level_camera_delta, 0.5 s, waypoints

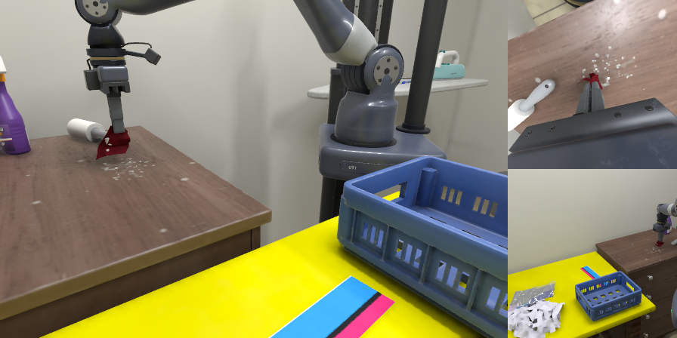R -282 148 643, 0 100 0, 53 0 -85, 2. Camera 1027, 0 35 94, 100 0 0

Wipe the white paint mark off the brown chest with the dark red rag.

R497500503500500500498
